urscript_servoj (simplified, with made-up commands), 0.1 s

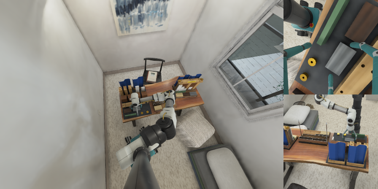R joints 47 47 -85 111 65 -77 83, 389 -172 800, -20 7 -98, 93 -31 -21, 127, tips 0 -70 200, 61 35 199, -60 35 200. Torso joints 507. Base. Camera 30 -40 2011, 39 -22 -89, -50 -86 0
servoj([0.8247, 0.8255, -1.4902, 1.9383, 1.1304, -1.3481, 1.4532])
rq_move(70)
set_thumb([0.000, -0.070, 0.200])
set_index([0.061, 0.035, 0.199])
set_middle([-0.060, 0.035, 0.200])
set_torso([0.507])
set_base([0.000, 0.000, 0.0000])

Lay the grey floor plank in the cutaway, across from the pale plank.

servoj([0.8094, 0.8134, -1.4965, 1.9085, 1.1160, -1.3285, 1.4414])
rq_move(83)
set_thumb([0.000, -0.065, 0.200])
set_index([0.059, 0.034, 0.199])
set_middle([-0.059, 0.034, 0.200])
set_base([0.000, 0.000, -0.0001])
